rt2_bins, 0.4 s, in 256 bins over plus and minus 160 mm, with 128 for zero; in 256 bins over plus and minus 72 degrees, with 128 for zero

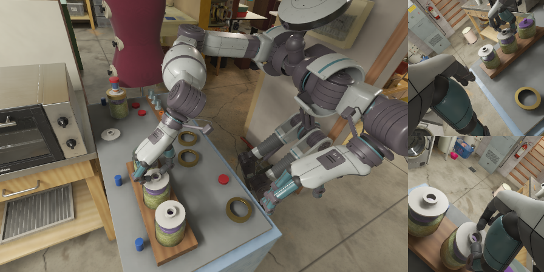R 759 350 149, 1 1 -100, 91 42 2, 16, tips 24 32 133, 26 83 135, 9 55 81. L 450 558 253, -1 0 -100, -100 0 1, 119, tips 22 14 152, 30 -130 154, 6 -130 154. Camera 783 772 673, -27 -71 -64, -96 27 11

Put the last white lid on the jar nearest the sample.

0 146 85 141 128 128 127 199 128 125 128 127 133 129 128 127 136 128 128 128 128 128 128 0 128 128 128 128 128 128 128 128 128
